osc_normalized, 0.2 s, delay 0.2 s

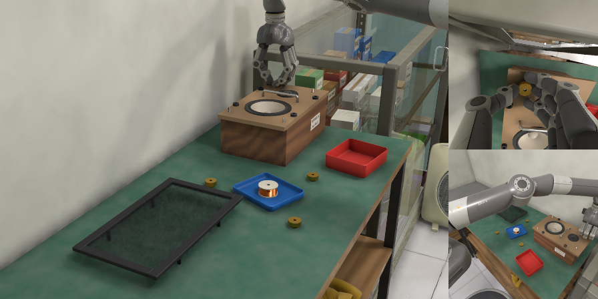R 644 -490 147, -3 0 -100, -99 16 3, 22, tips 0 -20 174, 30 11 174, 0 25 179, -30 11 174. Base. Camera 378 1218 683, 22 -88 -41, -97 -24 -1

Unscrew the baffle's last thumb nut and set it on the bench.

[-0.001, 0.003, 0.006, 0.002, 0.000, 0.611, 0.90, 0.000, -0.012, 0.013, 0.000, 0.008, 0.006, 0.000, 0.007, 0.001, 0.000, 0.007, 0.006, 0.000, 0.000, 0.000]
